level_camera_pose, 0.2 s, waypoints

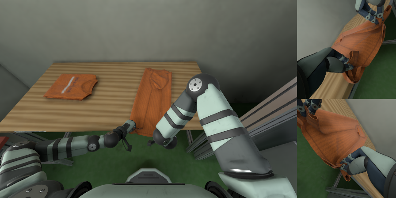R 76 652 252, 1 100 4, -1 -4 100, 0, tips 12 30 104, 18 39 105, 3 41 106, -11 39 102. L -91 652 276, 14 97 22, -44 25 -86, 0, tips 13 -33 105, 18 -45 106, 3 -41 106, -10 -39 102. Base. Head 0 52. Camera 687, 0 79 61, 100 0 0
R519663313501600504499496600000t500500500i500500500m500500500r500500500 L477663319514597522456525414000t500500500i500500500m500500500r500500500 B500500500 E500500

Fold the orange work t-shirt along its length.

R519665313501600503499497600000t506538477i496477486m501486492r500501500 L477664319517595525454530417000t506457472i496528485m501514491 E501500
